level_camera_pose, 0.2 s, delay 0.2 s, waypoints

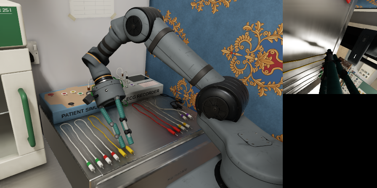R -22 423 566, 42 72 -55, 91 -35 23, 20. Camera 451, 2 41 91, 100 -5 0
R494606392542572445591465523020

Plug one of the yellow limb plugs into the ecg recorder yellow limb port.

R495608391542572445591465523020
